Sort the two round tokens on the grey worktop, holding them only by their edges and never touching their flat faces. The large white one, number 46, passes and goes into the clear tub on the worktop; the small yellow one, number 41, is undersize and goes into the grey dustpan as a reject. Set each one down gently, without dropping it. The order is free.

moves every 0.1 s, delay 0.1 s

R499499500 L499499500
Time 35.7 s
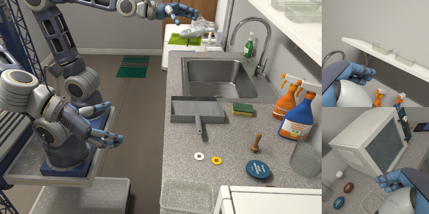C538 R472590357582532548536537414081t513490603i518589604m503590605r489590602e367553414 L525558458572527436431513429081t513510603i518411604m503411605r489410602e393543478

Lm500501500
Li498500500m500516499r500509501
Li496500500m500537488r500536496
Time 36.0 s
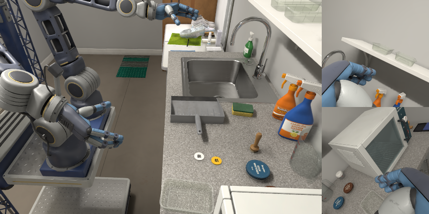C538 R472590357582532548536537414081t513490603i518589604m503590605r489590602e367553414 L525558458572527436431513429081t513510603i518411604m503411605r489410602e393543478

Li496500500m501547468r502554473
Li497500500m502535463r502544457
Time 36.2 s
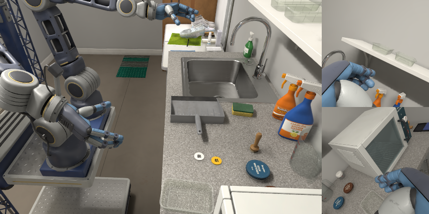C538 R472590357582532548536537414081t513490603i518589604m503590605r489590602e367553414 L525558458572527436431513429073t513510603i515411604m503438599r489434602e393543478

Lr502521462
hold
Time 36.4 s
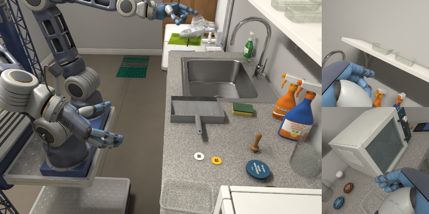C538 R472590357582532548536537414081t513490603i518589604m503590605r489590602e367553414 L525558458572527436431513429062t513510603i513411604m505462572r491466570e393543478

Lm500502494
Lt500499500i500501500m500500495r500499495
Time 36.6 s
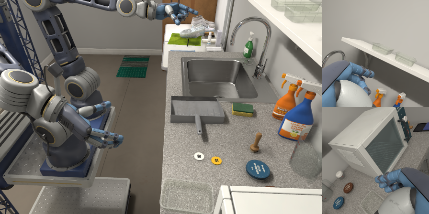C538 R472590357582532548536537414081t513490603i518589604m503590605r489590602e367553414 L525558458572527436431513429061t513510603i513411604m505463566r491467559e393543478

L501500496t500495502i500505502
L503501489501501499500t500483504i500516504m500500498
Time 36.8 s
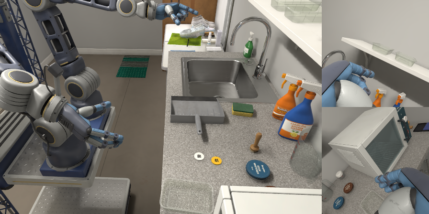C538 R472590357582532548536537414081t513490603i518589604m503590605r489590602e367553414 L525558458572527436431513429059t513510603i513412604m505464563r491467557e393543478

L507503480503503499500t500486503i500513503
L511506470504504499500t500497501i500502501
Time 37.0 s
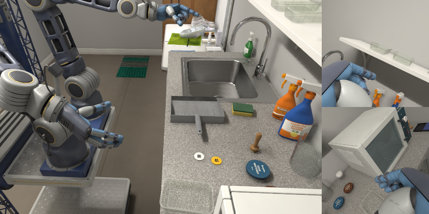C538 R472590357582532548536537414081t513490603i518589604m503590605r489590602e367553414 L526559454571527435430514430047t513501606i513421607m505464562r491466555e394543477

L515510462504505499500t500504499
L518514457505505499500t500495500i500503500m500500499r500500498
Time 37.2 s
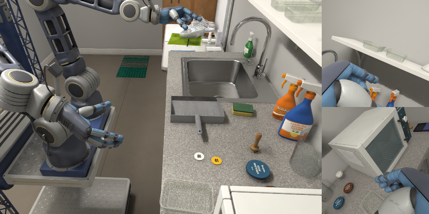C538 R472590357582532548536537414081t513490603i518589604m503590605r489590602e367553414 L529560447569529434428517433042t513499606i513424607m505464562r491466555e397542475

L518518454505505499500t500498500i500501500m500499500r501500500
L518521454505504500500t501475500i501523500m500500499r500500499
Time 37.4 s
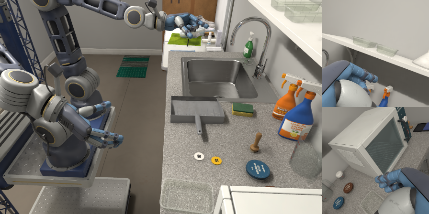C538 R472590357582532548536537414081t513490603i518589604m503590605r489590602e367553414 L533564437567531432426520436040t513497606i513427608m505464561r491466554e403541471

L518525456505503501500t500505497i499491497m500500501r500500501
L518529460504501501500t500509496i499487496
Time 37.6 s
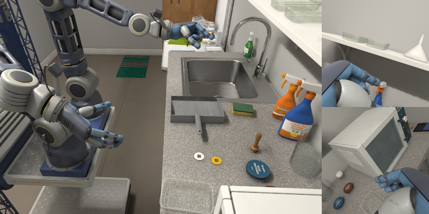C538 R472590357582532548536537414081t513490603i518589604m503590605r489590602e367553414 L537569427565534432424522439024t513488607i514438608m505463561r492466554e410540467

L516533463504500502500t499513494r500500501
L515537466505500504500
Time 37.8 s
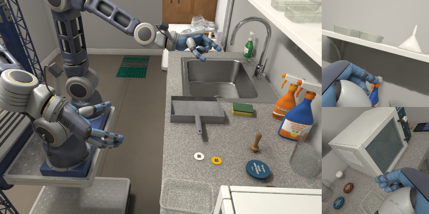C538 R472590357582532548536537414081t513490603i518589604m503590605r489590602e367553414 L541576418564537432423523440040t513497604i513425607m505464562r492466555e419540465

L515541469505499505500t500499495i500501493
L514544473505497506500t501487500i501514499m500500499r500500499
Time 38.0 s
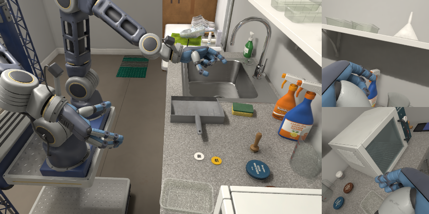C538 R472590357582532548536537414081t513490603i518589604m503590605r489590602e367553414 L546588409563543435423522441044t513499600i513422604m505464562r492466555e433542462

L511546478506496507500t500499499i500502496m500500501r500500501
L509547482506496508500t500496498i500503499m500500501r500500501
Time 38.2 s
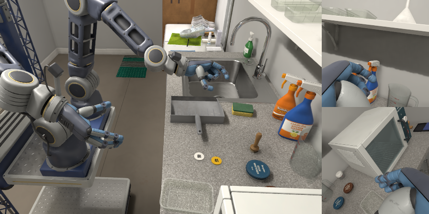C538 R472590357582532548536537414081t513490603i518589604m503590605r489590602e367553414 L548599404562549439423521439033t513492601i513429602m505464562r492466555e441544459

L507549486506495510500t501487496i501512498m500500498r500500499
L505550489507495511500t500502497i500498496m500499500r500500499
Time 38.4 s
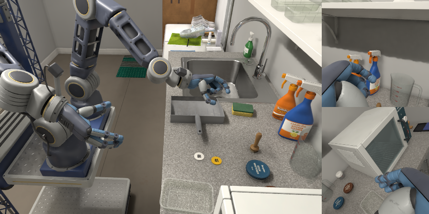C538 R472590357582532548536537414081t513490603i518589604m503590605r489590602e367553414 L550607402561554442424519438034t513493599i513428601m505464563r492466556e445545457

L501551492507495511500t500503494i500497493r501500500
L496551495507495511500t499507495m500500501r500500501
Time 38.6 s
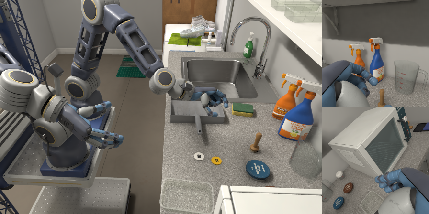C538 R472590357582532548536537414081t513490603i518589604m503590605r489590602e367553414 L551622399557564449425515435033t513491597i513430597m505463562r492466555e455550452

L491551498508495512500t500500496i500500496
L488550500508495513500t500490499i500510498m500501499r500500499
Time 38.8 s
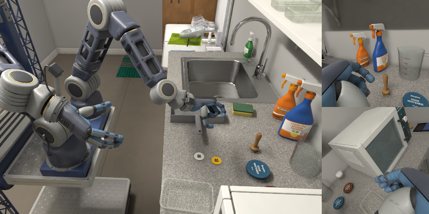C538 R472590357582532548536537414081t513490603i518589604m503590605r489590602e367553414 L550631399554570454426513434035t513493594i513428594m505463562r492466555e458552450

L486550501508495514500t500499499i500501500m500501500r499500500
L485550502509496515500t500493499i500507499m500500499r500500499
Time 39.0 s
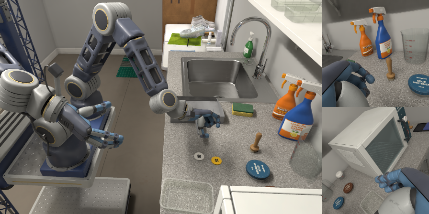C538 R472590357582532548536537414081t513490603i518589604m503590605r489590602e367553414 L547642399548578460428510432027t513488593i513434593m505464562r492466555e462555447

L487547502508496514500t500505499i500495499m500500501r500500501
L489543502507497514500t500504499
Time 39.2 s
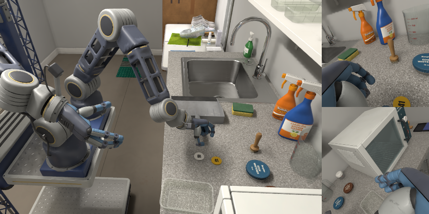C538 R472590357582532548536537414081t513490603i518589604m503590605r489590602e367553414 L544654400540586467429507430025t513487593i513435593m505464562r491466555e466559443

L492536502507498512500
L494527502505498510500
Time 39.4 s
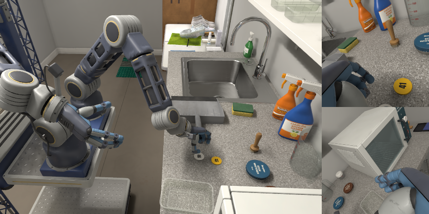C538 R472590357582532548536537414081t513490603i518589604m503590605r489590602e367553414 L541663400532591473430503429031t513491592i513430593m505464562r492466556e470564441

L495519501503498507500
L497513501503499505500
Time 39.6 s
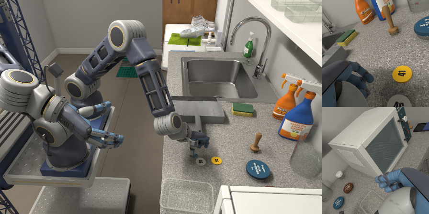C538 R472590357582532548536537414081t513490603i518589604m503590605r489590602e367553414 L540669401526594477431501428033t513492592i513429592m505464563r492466556e474567439

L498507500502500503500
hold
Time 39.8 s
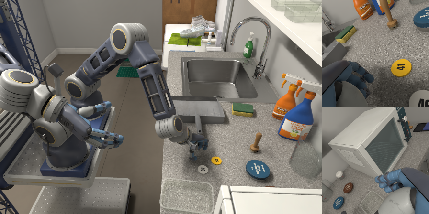C538 R472590357582532548536537414081t513490603i518589604m503590605r489590602e367553414 L540672401523595479431500428033t513492592i513429592m505464563r492466556e476569438

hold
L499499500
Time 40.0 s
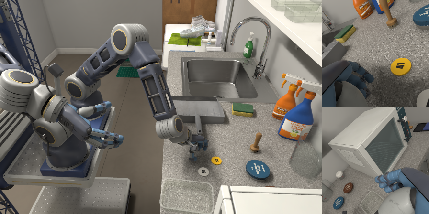C538 R472590357582532548536537414081t513490603i518589604m503590605r489590602e367553414 L540672401522595479431500428033t513492592i513429592m505464563r492466556e476570438

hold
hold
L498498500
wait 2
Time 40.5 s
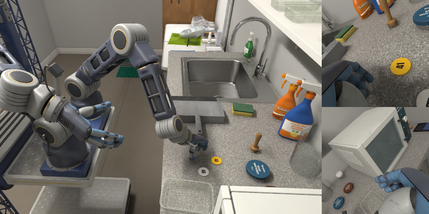C538 R472590357582532548536537414081t513490603i518589604m503590605r489590602e367553414 L539672401522595479431500428033t513492592i513429592m505464563r492466556e476570438

hold
L499497498500502500500
L500495495500504500500
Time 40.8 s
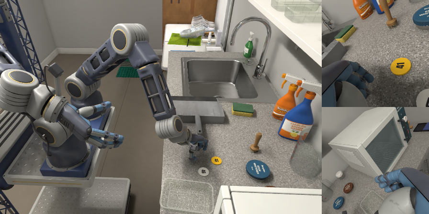C538 R472590357582532548536537414081t513490603i518589604m503590605r489590602e367553414 L539672400522595479431500428033t513492592i513429592m505464563r492466556e476569438

L500496491500507500500
L500498487500511500500
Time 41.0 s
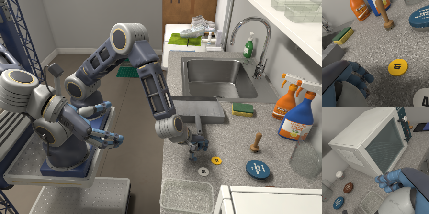C538 R472590357582532548536537414081t513490603i518589604m503590605r489590602e367553414 L539671398521595478427500432033t513492592i513429592m505464563r492466556e475569438

L501499485500515500500
L501499485500517500500
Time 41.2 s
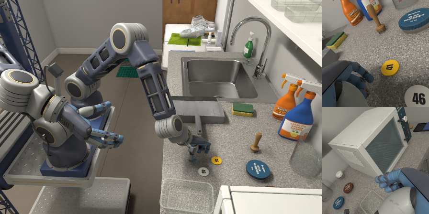C538 R472590357582532548536537414081t513490603i518589604m503590605r489590602e367553414 L540671395519595476421500438033t513492592i513429592m505464563r492466556e475569438

L501499485499518500500
L501499485499518500500
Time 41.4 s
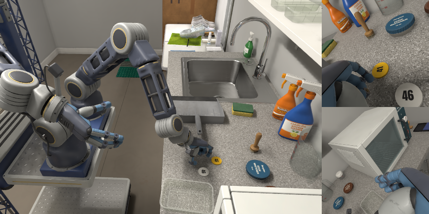C538 R472590357582532548536537414081t513490603i518589604m503590605r489590602e367553414 L540671392515595474414500449033t513492592i513429592m505464563r492466556e476569439

L500499486500517500500
L500499486500516500500
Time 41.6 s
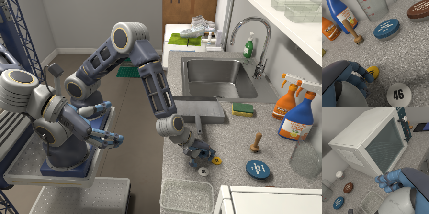C538 R472590357582532548536537414081t513490603i518589604m503590605r489590602e367553414 L540671389511595472408500462033t513492592i513429592m505464563r492466556e476569440

L500499487500513499500
L500500489500510499500
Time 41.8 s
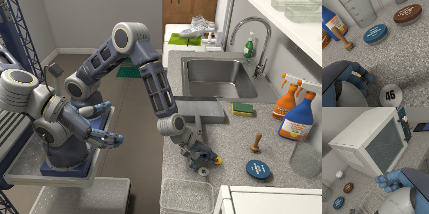C538 R472590357582532548536537414081t513490603i518589604m503590605r489590602e367553414 L540671386508595471404500472033t513492592i513429592m505464563r492466556e477569440

L500501492500507500500
L500502495499504500500
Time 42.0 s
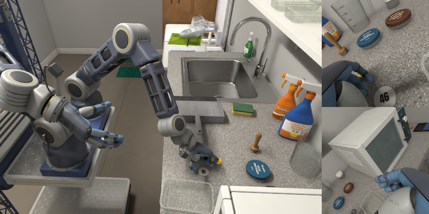C538 R472590357582532548536537414081t513490603i518589604m503590605r489590602e367553414 L540671383507595470402500479033t513492592i513429592m505464563r492466556e477570440

hold
L499500500500500500500
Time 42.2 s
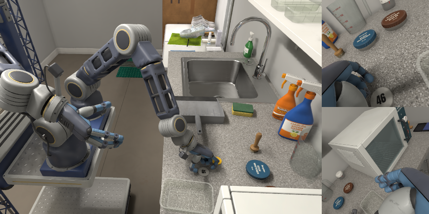C538 R472590357582532548536537414081t513490603i518589604m503590605r489590602e367553414 L540672382506595470402500481033t513492592i513429592m505464563r492466556e478571440

hold
L499499500
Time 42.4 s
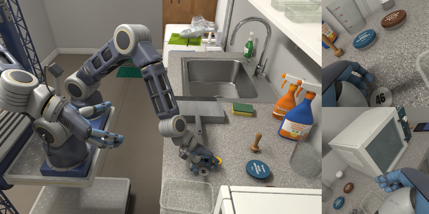C538 R472590357582532548536537414081t513490603i518589604m503590605r489590602e367553414 L540672382506595470402500481033t513492592i513429592m505464563r492466556e478571440

L499499500
L498501500
L497502501
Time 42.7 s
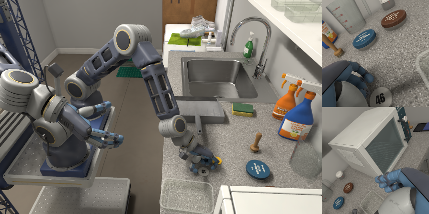C538 R472590357582532548536537414081t513490603i518589604m503590605r489590602e367553414 L540672382506595470402500481033t513492592i513429592m505464563r492466556e478571440

L497503501500501500500
L498503501
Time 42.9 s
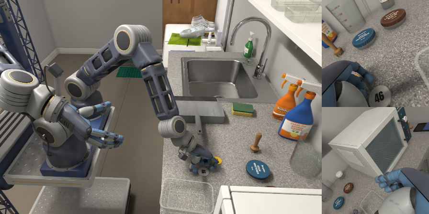C538 R472590357582532548536537414081t513490603i518589604m503590605r489590602e367553414 L540673382506595470402500481033t513492592i513429592m505464563r492466556e478571440

L499503501
L500504501
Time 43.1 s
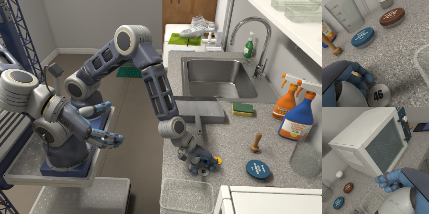C538 R472590357582532548536537414081t513490603i518589604m503590605r489590602e367553414 L540674382505595470402500482033t513492592i513429592m505464563r492466556e478571440

L501504502
L501503502
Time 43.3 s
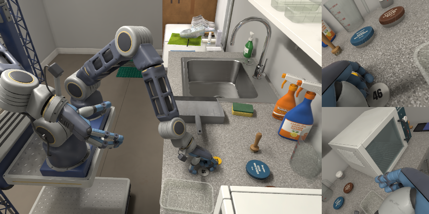C538 R472590357582532548536537414081t513490603i518589604m503590605r489590602e367553414 L540675383505595470402500482033t513492592i513429592m505464563r492466556e479572440

L500502501
L500503501
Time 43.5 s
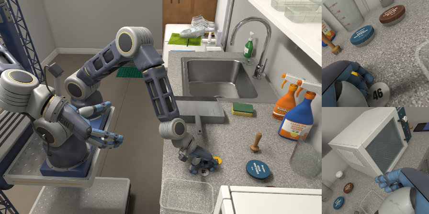C538 R472590357582532548536537414081t513490603i518589604m503590605r489590602e367553414 L540676383505595470402500482033t513492592i513429592m505464563r492466556e479573440

L501504501
L499499500i499500500
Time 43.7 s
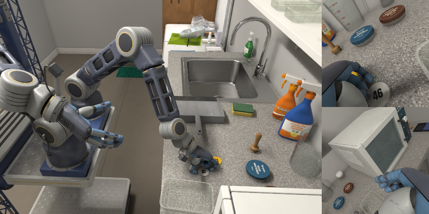C538 R472590357582532548536537414081t513490603i518589604m503590605r489590602e367553414 L541676383505595470402500482033t513492591i513430592m505464563r492466556e480573440

hold
hold
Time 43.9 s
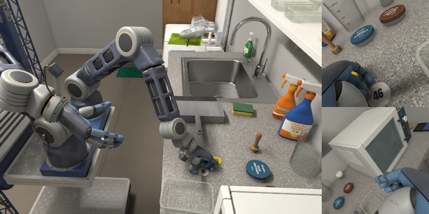C538 R472590357582532548536537414081t513490603i518589604m503590605r489590602e367553414 L541676383505595470402500482033t513492592i513430592m505464563r492466556e480573440

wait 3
L499499500t499500501
Lt500496499i501505499
L499498500t500495499
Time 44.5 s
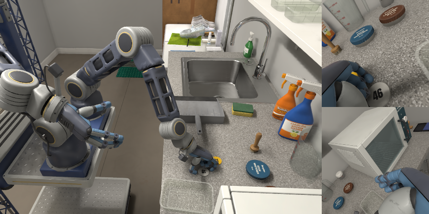C538 R472590357582532548536537414081t513490603i518589604m503590605r489590602e367553414 L540676383505595470402500482033t513492592i512430592m505464563r492466556e479573440

hold
Lt501494499i501505500
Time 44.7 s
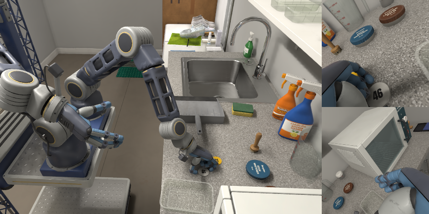C538 R472590357582532548536537414081t513490603i518589604m503590605r489590602e367553414 L540676383505595470402500482028t513489591i513433592m505464563r492466556e479572440

L499499500i501505500
Li500505500
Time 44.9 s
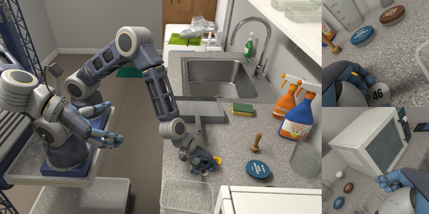C538 R472590357582532548536537414081t513490603i518589604m503590605r489590602e367553414 L540676383505595470402500482025t513487591i514435591m505464563r492466556e479572440

Li500505500
Lt499501500i500502499r500500499
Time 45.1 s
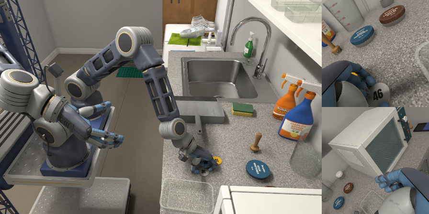C538 R472590357582532548536537414081t513490603i518589604m503590605r489590602e367553414 L540676383505595470402500482021t514484590i514438592m505464563r492466556e479572440

Lt499498500i500504499m500500498r500500498
Lt500497499m500500497r500500497
